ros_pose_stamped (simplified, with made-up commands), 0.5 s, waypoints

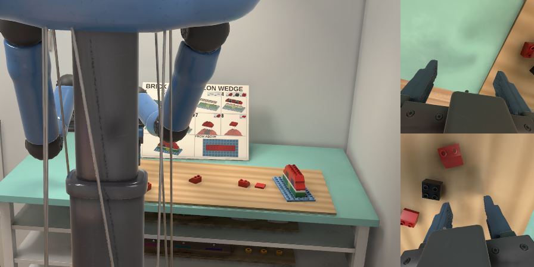R 561 -21 66, 0 0 -100, 100 6 0, 53. L 508 194 112, 0 0 -100, 0 -100 0, 94. Base. Camera -1277 -134 767, 95 -6 -31, -5 -100 4
right_pose: {position: {x: 0.5609, y: -0.0209, z: 0.0659}, orientation: {x: 0.685, y: 0.729, z: -0.001, w: 0.001}}
right_gripper: {position: 0.0535}
left_pose: {position: {x: 0.5083, y: 0.1940, z: 0.1121}, orientation: {x: -1.000, y: 0.000, z: 0.000, w: 0.001}}
left_gripper: {position: 0.0940}
base: {forward: 0.0000, left: 0.0000, turn_left: 0.000}

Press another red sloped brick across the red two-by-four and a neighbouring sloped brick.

right_pose: {position: {x: 0.5601, y: -0.0205, z: 0.0663}, orientation: {x: 0.685, y: 0.729, z: -0.001, w: 0.001}}
left_pose: {position: {x: 0.5085, y: 0.1939, z: 0.1125}, orientation: {x: -1.000, y: 0.000, z: 0.000, w: 0.000}}
base: {forward: -0.0149, left: 0.0728, turn_left: -0.001}
